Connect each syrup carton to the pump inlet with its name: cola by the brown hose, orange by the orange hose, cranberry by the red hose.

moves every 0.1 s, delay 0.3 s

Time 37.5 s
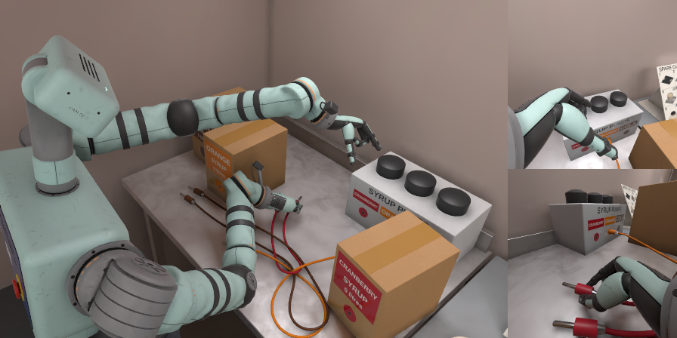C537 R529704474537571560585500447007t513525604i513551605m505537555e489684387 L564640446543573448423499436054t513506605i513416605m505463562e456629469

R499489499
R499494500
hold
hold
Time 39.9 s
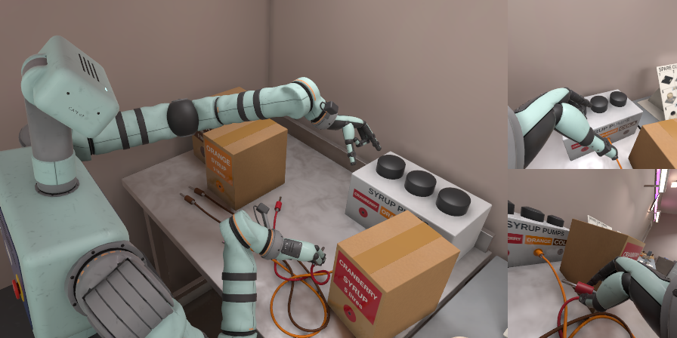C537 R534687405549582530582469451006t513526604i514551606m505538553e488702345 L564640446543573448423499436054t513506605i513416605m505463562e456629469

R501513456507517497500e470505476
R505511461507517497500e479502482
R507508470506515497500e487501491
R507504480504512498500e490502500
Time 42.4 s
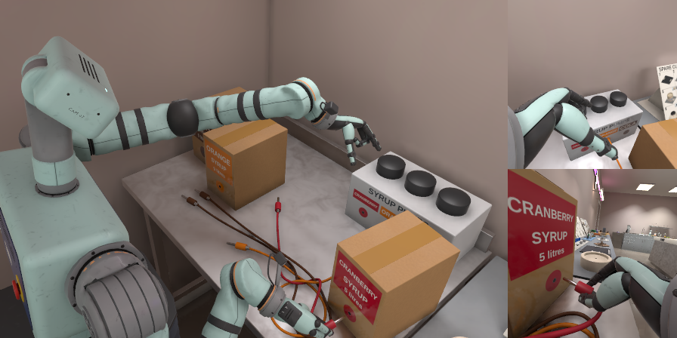C537 R537697371565574517548477416006t514525604i514551605m505538553e463709329 L564640446543573448423499436054t513506605i513416605m505463562e457629469

R500498501498499504500
R499498501498499502500
R499498500
hold
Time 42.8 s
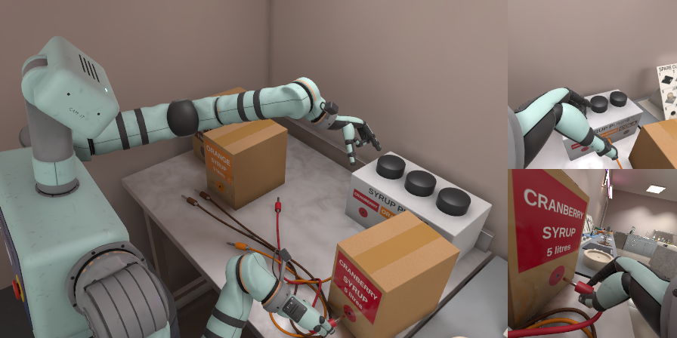C537 R537697372557581515554478419006t514525604i514551605m505538553e464709334 L564640446543573448423499436054t513506605i513416605m505463562e457629469

hold
hold
R501498500
R504497501
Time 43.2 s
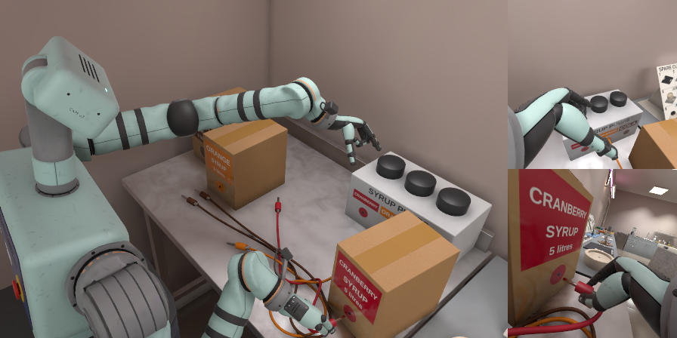C537 R537697372555582514555477420006t514525604i514551605m505538553e464709335 L564640446543573448423499436054t513506605i513416605m505463562e457629469

R504497502
R503498502
R503498502e506498501
R503498502e507498501
R503498503e506499502
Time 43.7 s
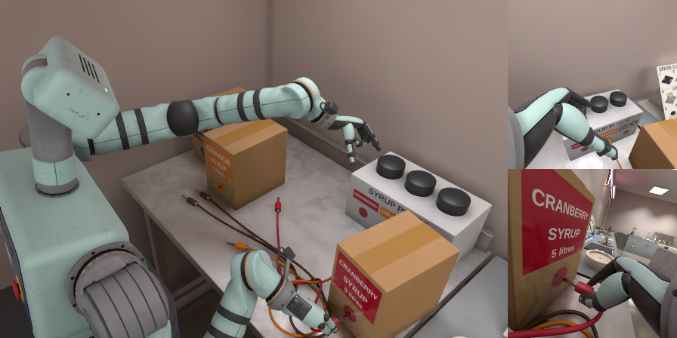C537 R539697373555582514555477420006t513525604i514551605m505538553e466709335 L564640446543573448423499436054t513506605i513416605m505463562e457629469

R503498503e506499504
R503498503
R502498502
hold
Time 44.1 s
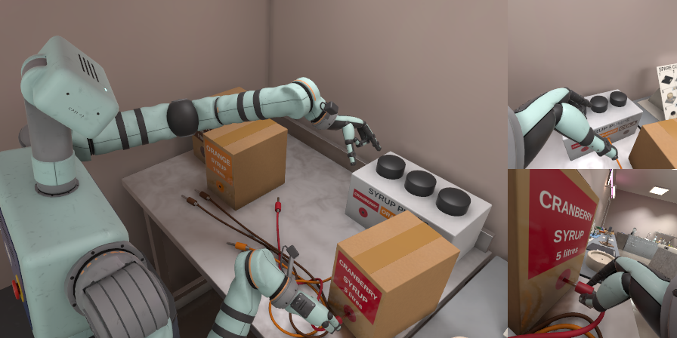C537 R541697374555582514555477420006t513526604i514551606m505538553e468708336 L564640446543573448423499436054t513506605i513416605m505463562e457629469

hold
R500499501t501515495i502485494
R502499502t502525489i504475487m500500501
R503498503t504533483i506468481
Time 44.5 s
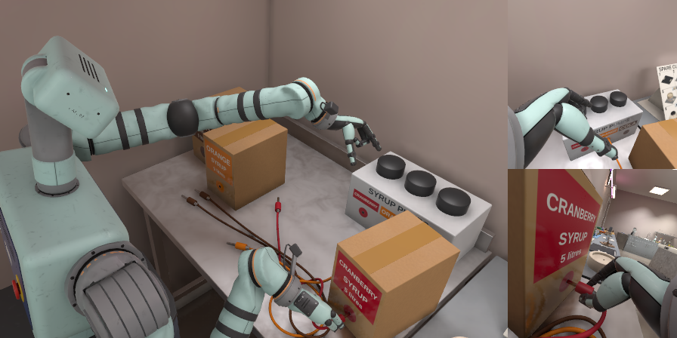C537 R542697375555582514555477420006t513526604i514551606m505538553e469708337 L564640446543573448423499436054t513506605i513416605m505463562e457629469

R504498503
R506499505t505533483m500500499
R508499506
R510499507t508532483i507468481
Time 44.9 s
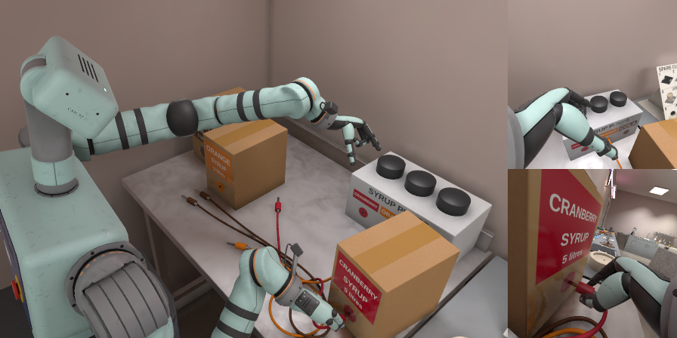C537 R543697375555582514555477420004t512526604i514550605m505538553e470708337 L564639446543573448423500436054t513506605i513416605m505463562e457629469

R511499508
R511499508t510532484
R511499507
R510499507
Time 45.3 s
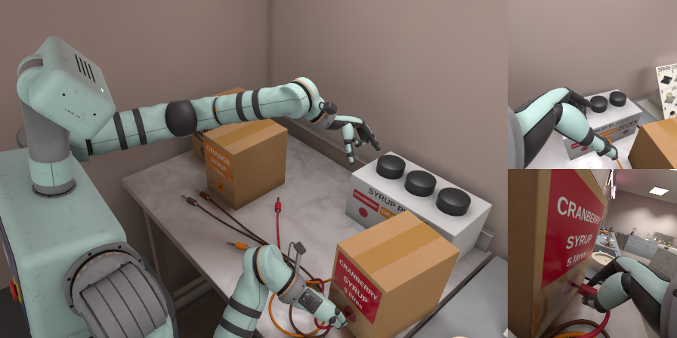C537 R545697376555582514555477420004t507527603i513550605m505538553e472708339 L563639445543573448423500436054t513506605i513416605m505463562e457629469

R509499506
hold
hold
R499498501e502499497
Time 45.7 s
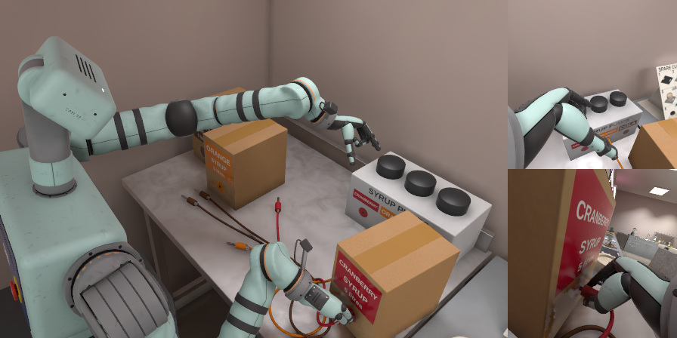C537 R548697378555582514555477419004t505526603i513548605m505537552e474707341 L564639446543573448423500436054t513506605i513416605m505463562e457629469

R495498499e499500495
R494498498e497501496
R493497497e497501497
R493497497
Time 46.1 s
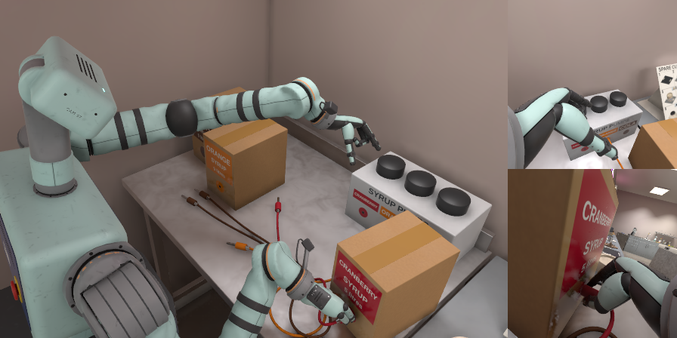C537 R549697378555582514555477419004t506526603i513548605m505537552e475707341 L564639446543573448423500436054t513506605i513416605m505463562e457629469

R493496497t506533484
R494496498 L496497499500500500500
Rt503532484
hold
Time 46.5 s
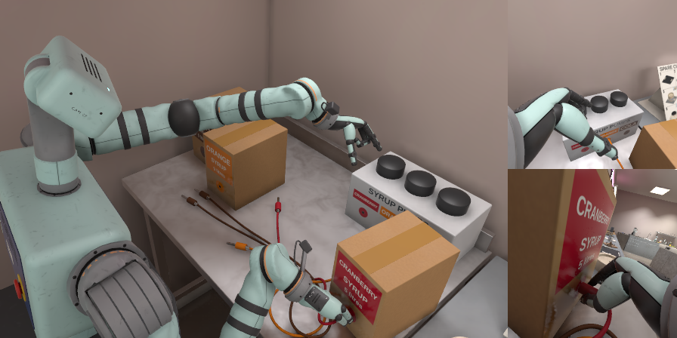C537 R548698378555582514555477420004t511527604i514548605m505537552e473707339 L564640446543573448423499436054t513506605i513416605m505463562e457629469

hold
Rt500524490i505476487
Rt500509498i502491497
Rt500499500i500501500
Rt500499500i500501500
Rt499499499i499501499
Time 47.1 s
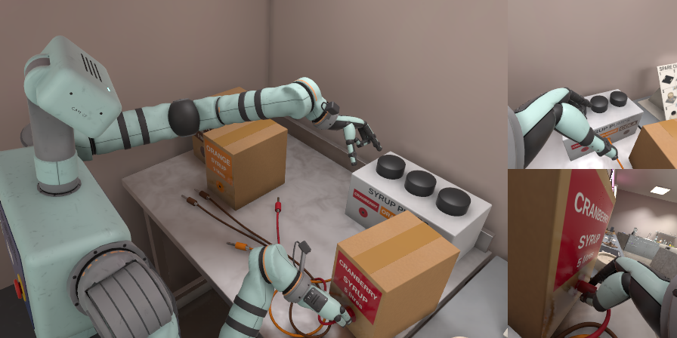C537 R547698378555582514555477420002t512528604i513548605m505537552e473707339 L564640446543574448423499436054t513506605i513416605m505463562e457629469

Rt500500499i500501499
Rt500497499i500505500m500500502
Rt501492500i500511500
Rt501492500m500500504
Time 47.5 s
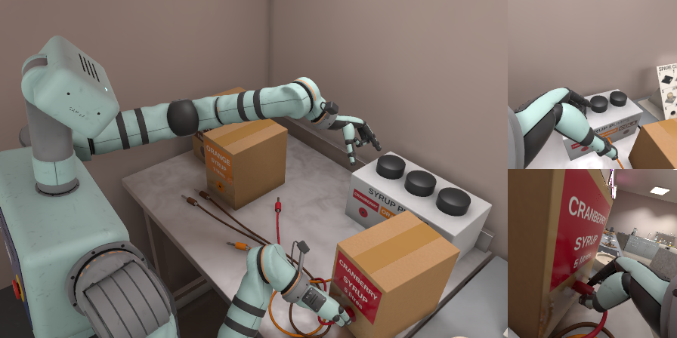C537 R546697377555582514555477420008t512524604i513551605m505537552e473707339 L564640446543574448423499436054t513506605i513416605m505463562e457629469

Rt500495500i499506500m500500505
R498496500t500499500m500500505
R492488498m500500505
R486481498501500499500t500501501m500499504
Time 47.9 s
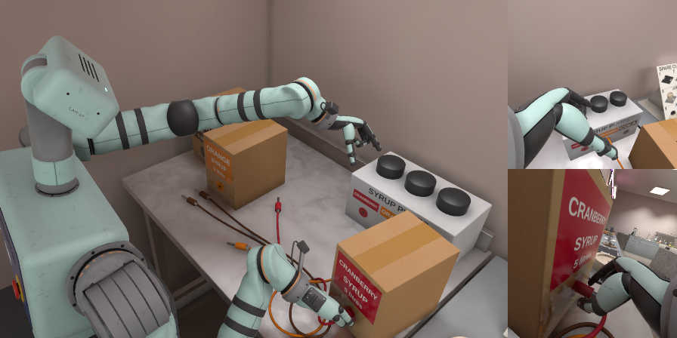C537 R546697377555582514555477420018t513518604i513560605m505537555e473707339 L564640446543574448423499436054t513506605i513416605m505463562e457629469

R481482505502495498500m500500502
R478488513504489496500m500500501e496501489
R481498522505486495500m500500501e500500480
R486506529505485495500e504498479
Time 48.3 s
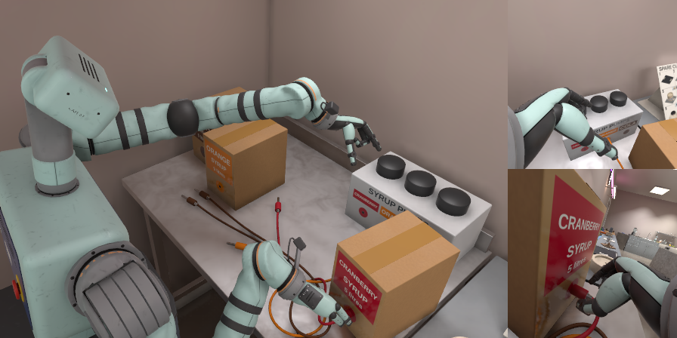C537 R544693377555582515555478420020t513516604i512562605m505537561e471708341 L564640446543574448423499436054t513506605i513416605m505463562e457629469

R490508531506484495500e509496479
R492507531506483495500e514494479
R494505530506483495500e518493482
R497502530506484496500e521491484
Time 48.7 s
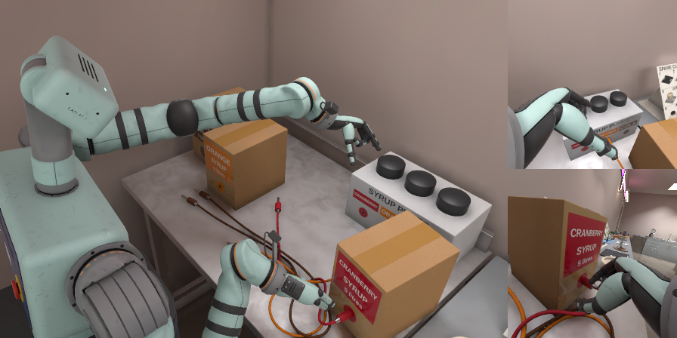C537 R536692386556577531568478430019t513517605i512562605m505536562e470708334 L564640446543574448423499436054t513506605i513416605m505463562e457629469

R498500529506483496500e524489487
R498499529507483496500e525488487
R499498529507483497500e526487491
R501496530506483497500e527485494
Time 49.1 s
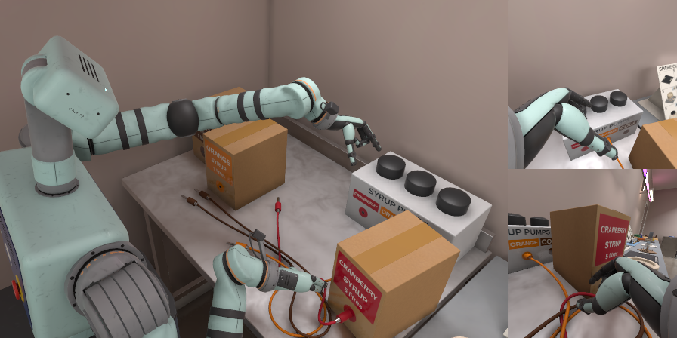C537 R534694400552569550581478446019t513517605i512562605m505536562e477705327 L564640446543574448423499436054t513506605i513416605m505463562e457629469

R501494531506483498500e528484497
R500492532506483499500e528484501
R500490535505482499500e528484506
R500489538505482500500e529483512
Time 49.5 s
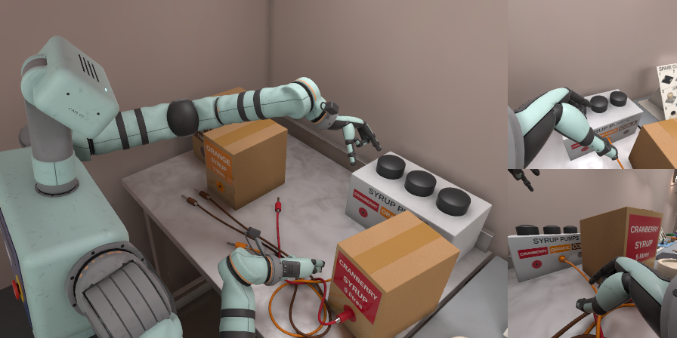C537 R533693414541561568591477466019t513517605i512562605m505536562e488700323 L564640446543574448423499436054t513506605i513416605m505463562e457629469

R499487542503483502500e529482521
R497485546501485504500e527483530
R493485548497489506500e522485541
R489487547493493507500e516487550
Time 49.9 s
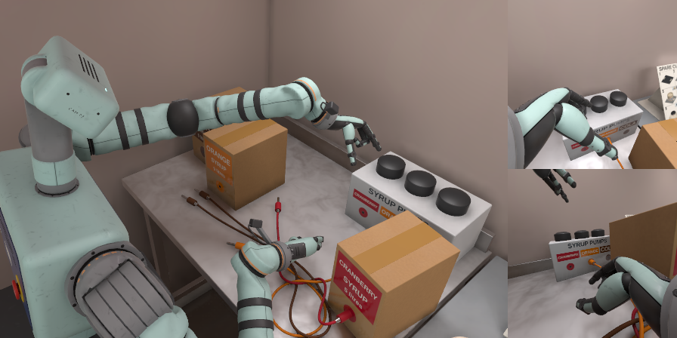C537 R533690430522555581597478488019t513517605i512562605m505536562e499693326 L564640446543574448423499436054t513506605i513416605m505463562e457629469

R485491543489498508500e506491556
R481496537486502508500e496494558
R478502530485505506500e487497554
R477508524485506505500e481499548
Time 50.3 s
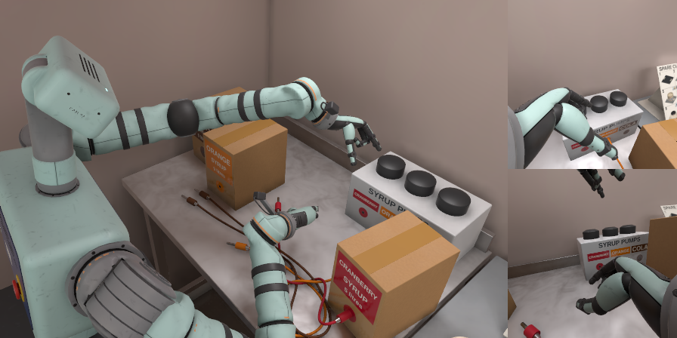C537 R530685450504559581599486505019t513517605i512562605m505536562e508687344 L564640446543574448423499436054t513506605i513416605m505463562e457629469

R480512517487507504500e480500538
R484513511490506502500
R489512507493504501500
R494509504495503501500
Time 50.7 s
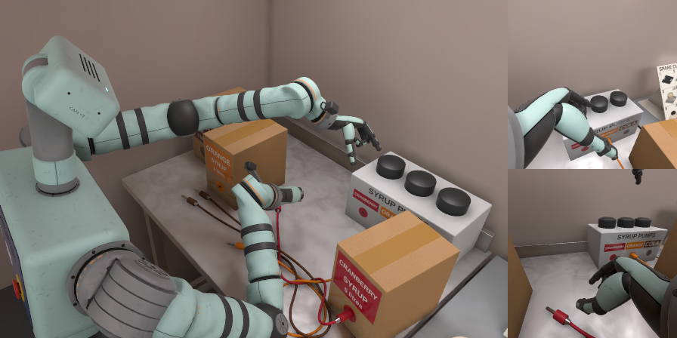C537 R522687464501575566600498501019t513517605i512562605m505536562e503686367 L564640446543574448423499436054t513506605i513416605m505463562e457629469

R497505502
R499502500499501500500
hold
hold
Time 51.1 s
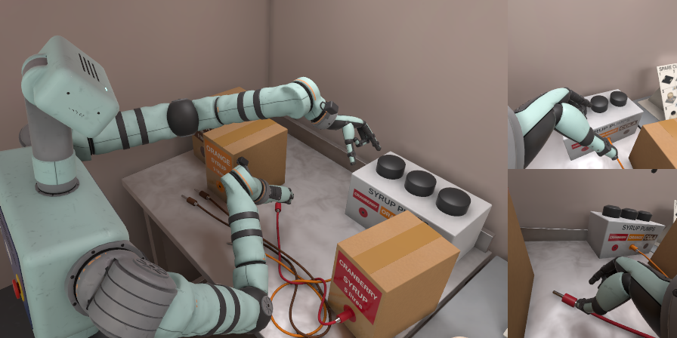C537 R517693467503583556600500494019t513517605i512562605m505536562e497687375 L564640446543574448423499436054t513506605i513416605m505463562e457629469

R499498500
hold
R499500500
R499508504
R500516508
R500519510
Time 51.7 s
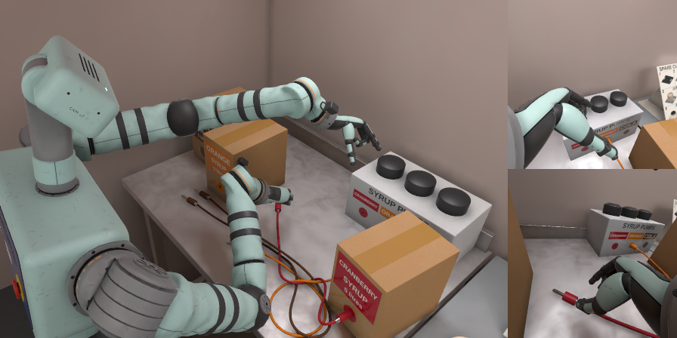C537 R517694468504583555600500493019t513517605i512562605m505536562e496687376 L564640446543573448423499436054t513506605i513416605m505463562e457629469

R500518510e503495504
R500514508e503495504
R500511506501500500500e501497503
R499507504e500498503
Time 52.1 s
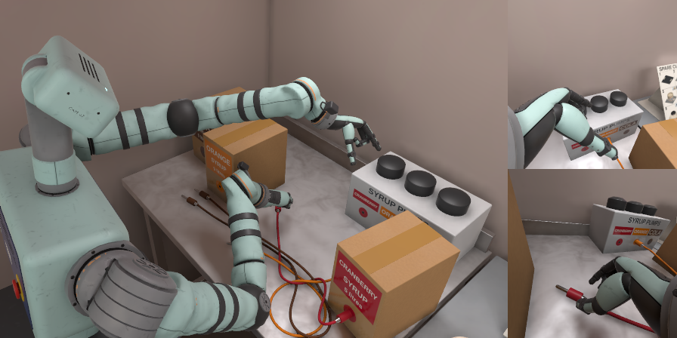C537 R517701471504583555600500493019t513517605i512562605m505536562e496687377 L564640446543574448423499436054t513506605i513416605m505463562e457629469

R499503502e501498503
R499501501
hold
hold
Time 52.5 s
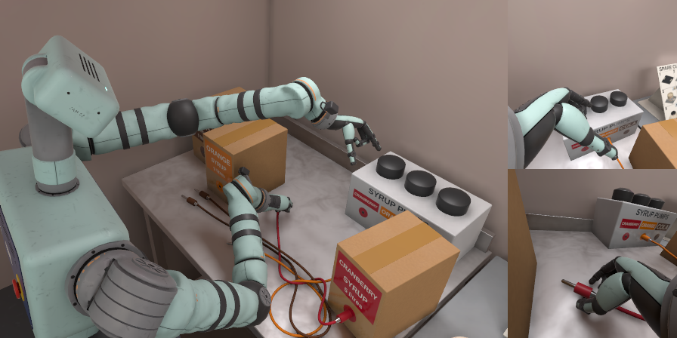C537 R518707474504583556600500493019t513517605i512562605m505536562e496685378 L564640446543573448423499436054t513506605i513416605m505463562e457629469

Rt500504500i500498501
Rt500506500i500496501
Ri500495500
Rt499506500i500493500
Rt499505500i500493500
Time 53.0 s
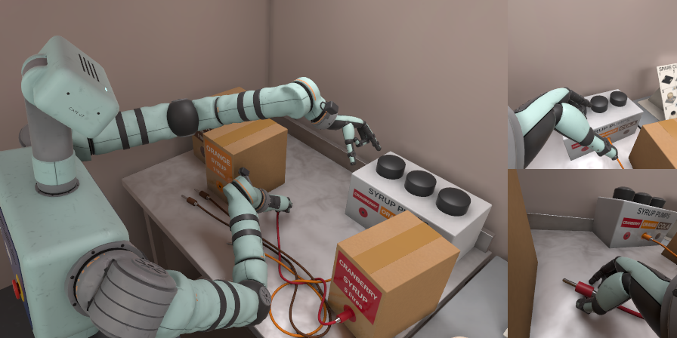C537 R517707474504583556600500493018t513518605i512561605m505536562e497685378 L564640446543573448423499436054t513506605i513416605m505463562e457629469

Rt499505500i500494500
R499498500t500506500i501493500
Rt500506499i501492499
Rt500505498i501494498
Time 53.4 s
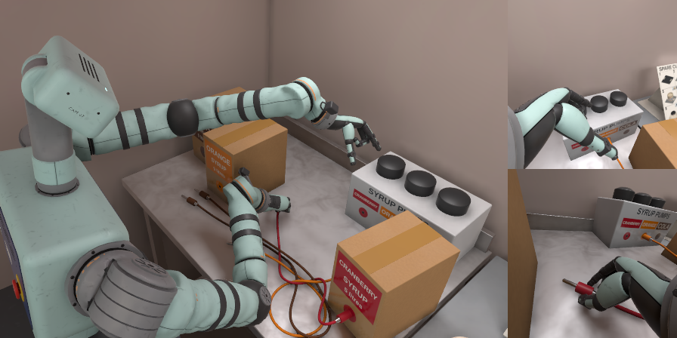C537 R518707474504583556600500493008t513525605i513555606m505536562e497685378 L564640446543573448423499436054t513506605i513416605m505463562e457629469

R499498499t500508497i501492497m500500498
R498497499t501507498i501494498m500500497
hold
Rm500500497
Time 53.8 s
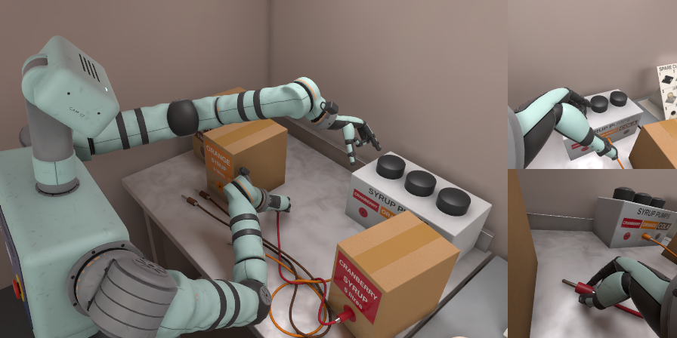C537 R518707474504583556600500493006t513526605i513552606m505537562e497685378 L564640446543573448423499436054t513506605i513416605m505463562e457629469

Rm500500497
hold
hold
R500494500m500500498
R500489500
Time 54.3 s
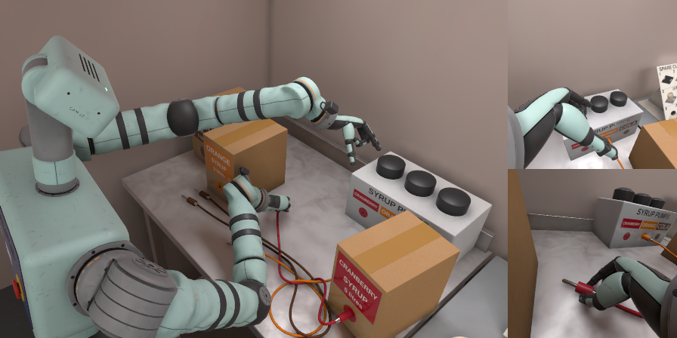C537 R517707474504583556600500493006t513526605i513552606m505537558e496685378 L564640446543573448423499436054t513506605i513416605m505463562e457629469

R499483499
R498479499
R499481500
R499484500
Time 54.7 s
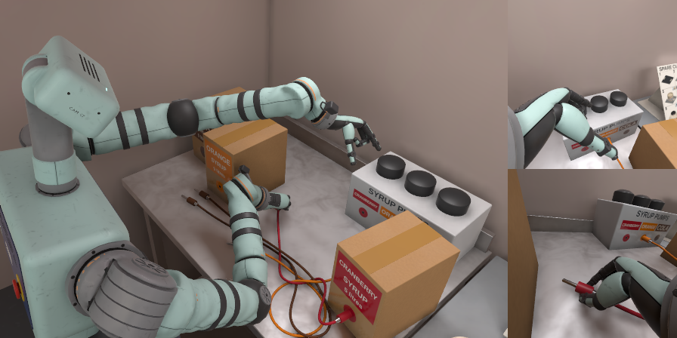C537 R518705474504583556600500493006t513526605i513552606m505537556e496685379 L564640446543573448423499436054t513506605i513416605m505463562e457629469

R499489499
R499494500
R499497500
hold
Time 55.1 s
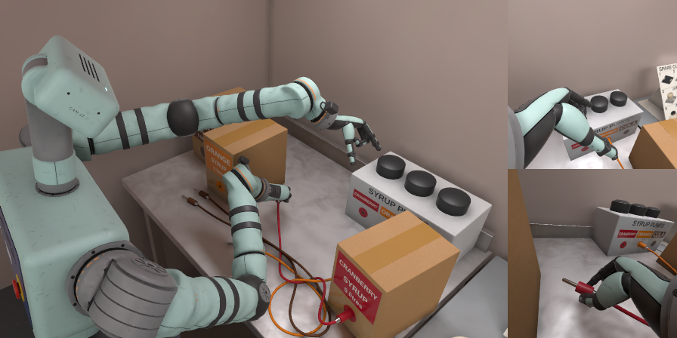C537 R517697474504583556600500493006t513526605i513552606m505537556e496684380 L564640446543573448423499436054t513506605i513416605m505463562e457629469

R499498499
Re504496501
hold
hold
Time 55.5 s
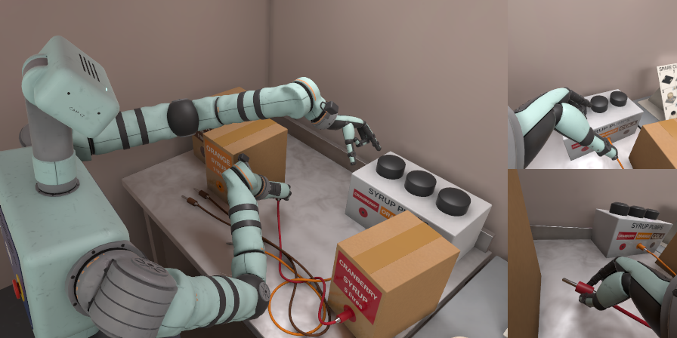C537 R517696474504583556600500493006t513526605i513552606m505537556e496684381 L564640446543573448423499436054t513506605i513416605m505463562e457629469

hold
hold
hold
R500498499
hold
